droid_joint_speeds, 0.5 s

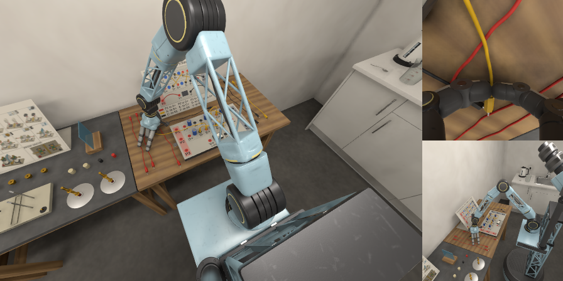R joints -1 42 22 109 -14 24 -107, 681 245 7, 8 19 -98, -72 69 7, 0, tips 0 -13 156, 30 118 162, 0 8 157, -30 107 171. Torso joints 509. Base. Camera 5 173 788, 51 -24 -83, -43 -90 0

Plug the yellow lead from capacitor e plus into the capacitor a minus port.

[0.08, -0.14, 0.09, 0.01, 0.04, 0.14, -0.02, 1.00, 0.000, -0.007, 0.009, 0.000, -0.024, 0.016, 0.000, 0.013, 0.013, 0.000, -0.002, 0.000, 0.000, 0.000, 0.000, 0.000]
